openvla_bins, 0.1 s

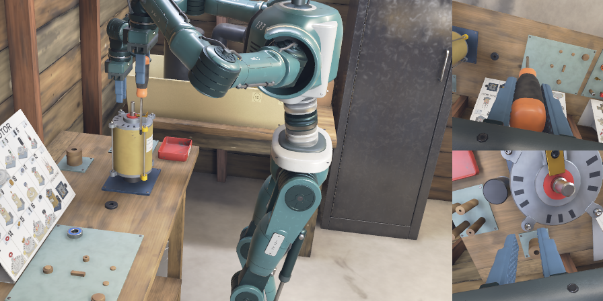R -324 -167 1806, -7 89 44, -11 44 -89, 25. L -200 -178 1401, -9 90 43, -12 42 -90, 29. Base. Camera 921, 7 -90 -43

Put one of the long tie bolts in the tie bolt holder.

128 135 132 128 128 128 58 128 128 128 128 128 128 2 128 128 128
